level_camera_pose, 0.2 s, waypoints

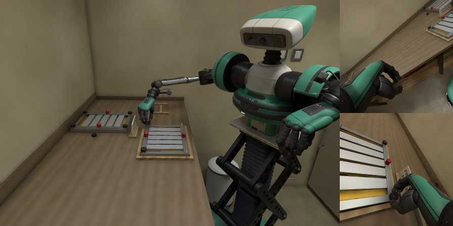R -114 522 1139, 0 100 -1, -55 -1 -84, 19, tips 14 28 124, 24 62 126, 6 62 125, -10 40 62, -21 39 56. L 318 289 474, 1 100 1, 100 -1 4, 16, tips 15 -31 125, 23 -61 126, 7 -62 126, -10 -40 66, -21 -39 59. Base. Camera 573, 1 38 93, 100 -3 0
R472630535500600499445499416019t500500500i500500500m500500500r500500500l500500500 L579572368501600501600499504016t500500500i500500500m500500500r500500500l500500500 B500500500

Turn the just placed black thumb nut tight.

R471630535499600500441500419005t503519494i498487496m500489496r500500497l500500497 L579572368501600500600499504016i500501499m500501499l501500498 B500499500
